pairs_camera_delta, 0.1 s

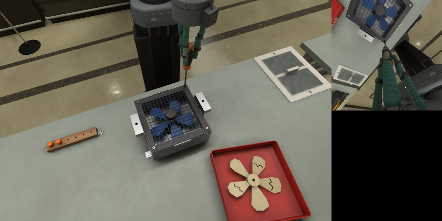R 70 -175 599, 4 50 87, -99 16 -5, 33. Base. Camera 687, -4 -50 -86

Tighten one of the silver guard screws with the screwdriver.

position x=+1 y=+2 z=+1 rotation rx=+1.2 ry=+14.8 rz=+25.5 grip=-9
